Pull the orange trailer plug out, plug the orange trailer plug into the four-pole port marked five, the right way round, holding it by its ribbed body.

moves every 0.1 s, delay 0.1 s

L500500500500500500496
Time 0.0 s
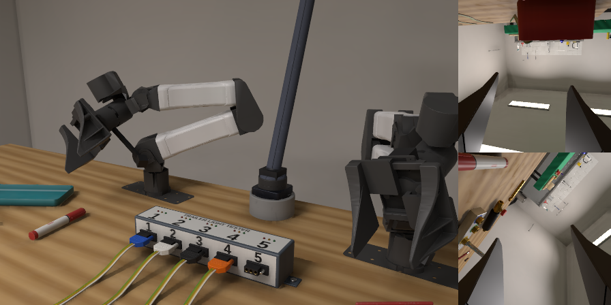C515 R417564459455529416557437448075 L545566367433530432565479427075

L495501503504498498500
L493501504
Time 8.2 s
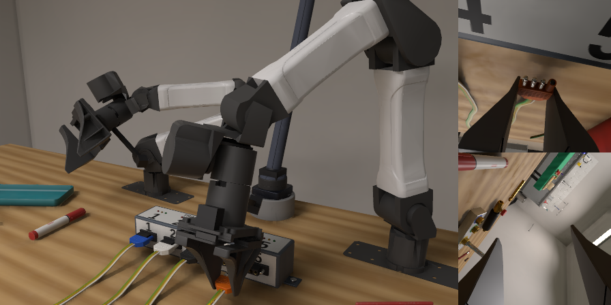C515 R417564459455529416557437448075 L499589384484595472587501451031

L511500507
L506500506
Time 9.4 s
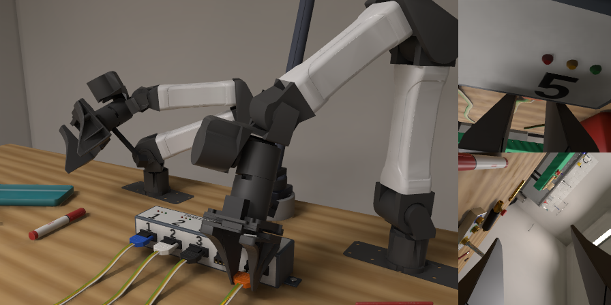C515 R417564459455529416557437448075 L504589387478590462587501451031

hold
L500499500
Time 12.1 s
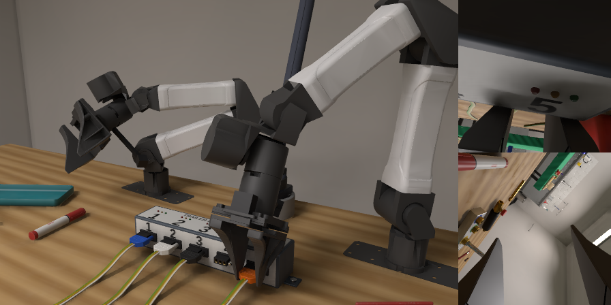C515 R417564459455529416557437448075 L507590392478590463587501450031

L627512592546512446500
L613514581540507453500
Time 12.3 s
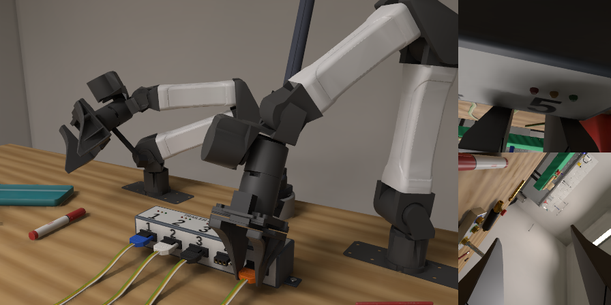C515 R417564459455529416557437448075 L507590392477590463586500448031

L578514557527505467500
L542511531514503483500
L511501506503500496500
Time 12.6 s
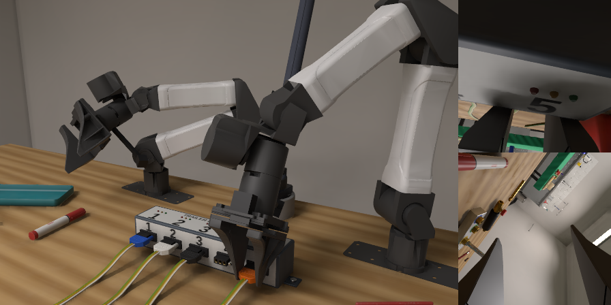C515 R417564459455529416557437448075 L506589391476589462586501449031

L489492488495497506500
L492494491
L499498499499499501500
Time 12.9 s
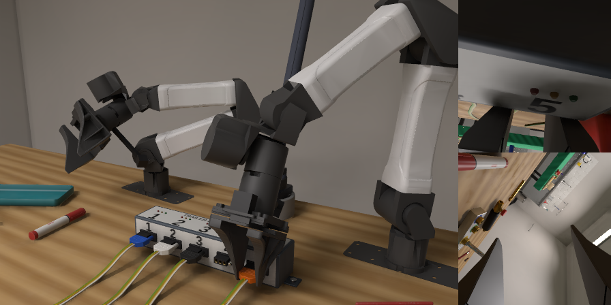C515 R417564459455529416557437448075 L506589390476588460587501451031

L500499501500500500500
hold
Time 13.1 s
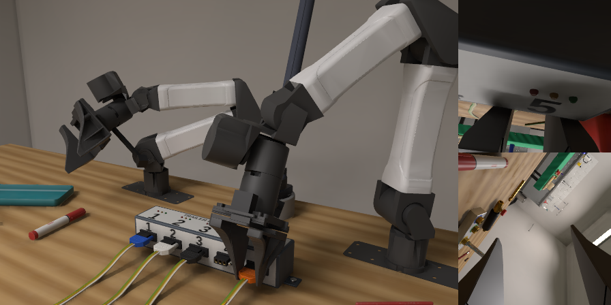C515 R417564459455529416557437448075 L506589390475588460587502451031

L500499499500499500500
hold
L500499500500500500517
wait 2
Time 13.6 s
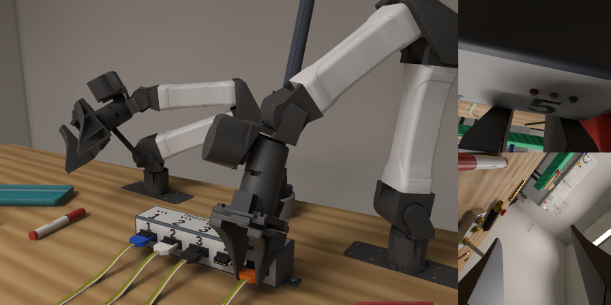C515 R417564459455529416557437448075 L506589390475588460587502451033

hold
L500498500
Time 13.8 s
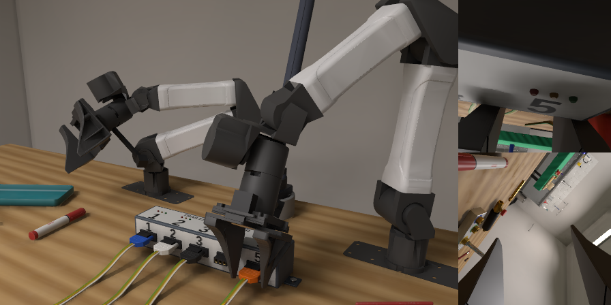C515 R417564459455529416557437448075 L506589390475588460587502450048

L499493498
L497486495
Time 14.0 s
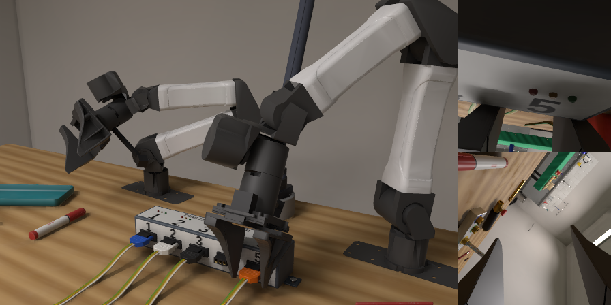C515 R417564459455529416557437448075 L506589390476588460587501450048

L495476494
L494469493
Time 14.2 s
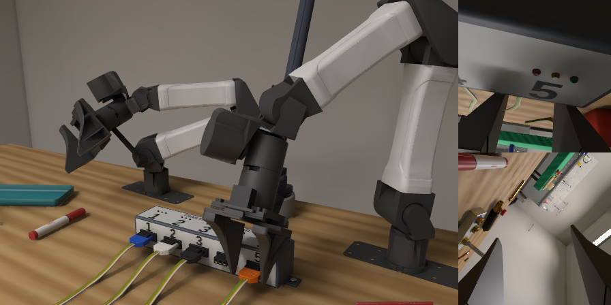C515 R417564459455529416557437448075 L505584389476588460587501451048

L495463493
L496462494
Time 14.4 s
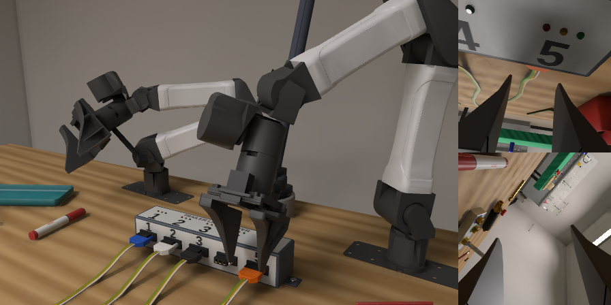C515 R417564459455529416557437448075 L504578387476588460587501451048

L498468495
L499477497
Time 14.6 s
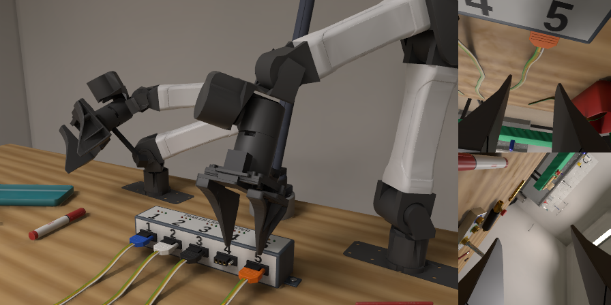C515 R417564459455529416557437448075 L503572387476588460587502451048

L500487498
hold
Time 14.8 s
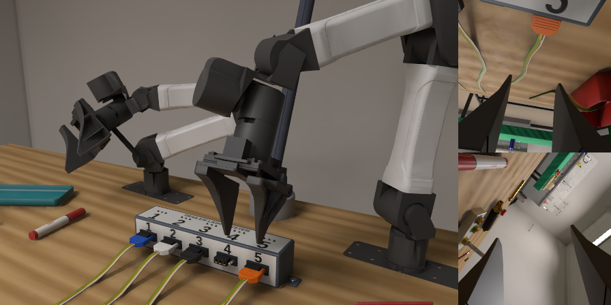C515 R417564459455529416557437448075 L503569386476588460587501451048

hold
L499497500
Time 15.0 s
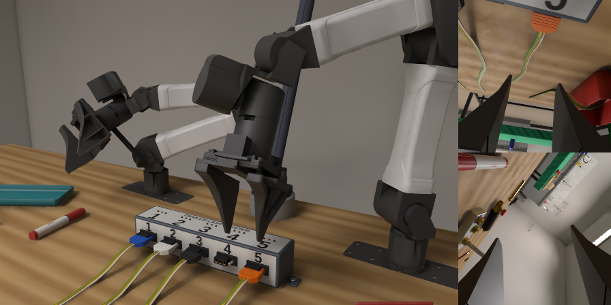C515 R417564459455529416557437448075 L503568386476588460587501451048

hold
hold
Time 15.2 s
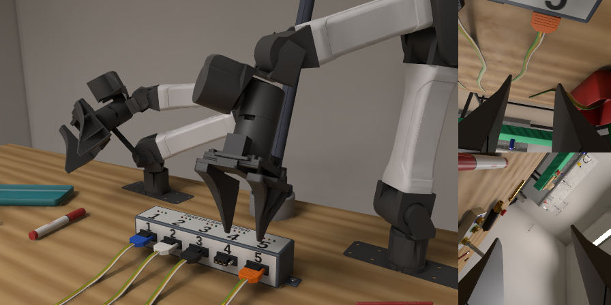C515 R417564459455529416557437448075 L503568386476588460587501451048

hold
hold
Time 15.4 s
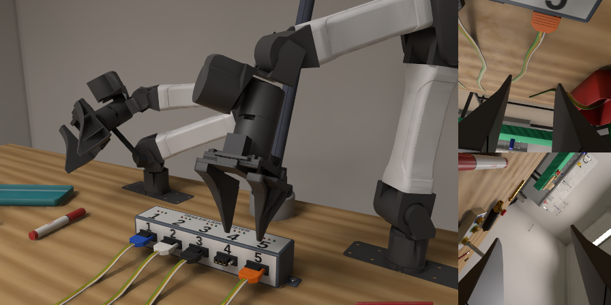C515 R417564459455529416557437448075 L503568386476588460587501451048

hold
hold
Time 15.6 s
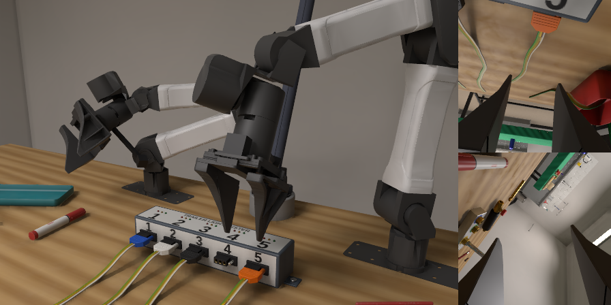C515 R417564459455529416557437448075 L503568386476588460587501451048

done
